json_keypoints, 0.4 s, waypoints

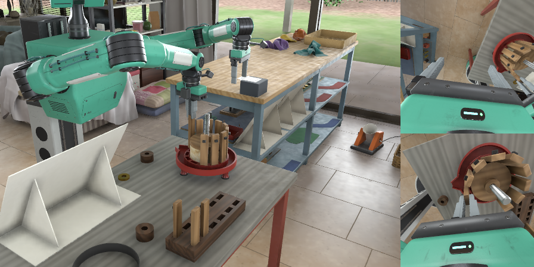R 472 109 212, 0 0 -100, 98 -21 0, 11. L 559 378 304, 0 -1 -100, 0 -100 1, 110. Base. Camera 1111 -1149 768, -39 82 -41, 90 44 2
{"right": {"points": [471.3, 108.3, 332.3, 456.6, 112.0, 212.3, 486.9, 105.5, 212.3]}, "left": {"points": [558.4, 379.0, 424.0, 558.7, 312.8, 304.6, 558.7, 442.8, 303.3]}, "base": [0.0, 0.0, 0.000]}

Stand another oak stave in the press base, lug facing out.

{"right": {"points": [472.9, 104.8, 316.6, 464.5, 107.1, 196.5, 484.0, 102.7, 196.7]}, "left": {"points": [558.5, 378.8, 423.9, 558.9, 312.7, 304.5, 558.9, 442.7, 303.3]}}
